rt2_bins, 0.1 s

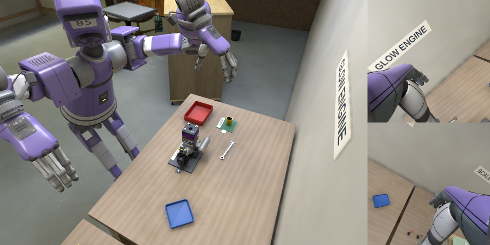R 447 -382 384, 0 0 -100, 100 0 0, 96, tips 15 -12 123, 21 106 124, 4 106 125, -13 107 122. L 560 101 436, 0 0 -100, -100 0 0, 96, tips 15 12 123, 21 -106 124, 4 -106 125, -13 -107 122. Base. Camera 865 -450 796, -45 59 -68, 80 60 -1

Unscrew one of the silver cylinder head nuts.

0 128 128 128 128 128 128 0 128 128 128 128 128 128 128 128 128 128 128 128 128 128 128 128 128 128 0 128 128 128 128 128 128 128 128 128 128 128 128 127 125 127
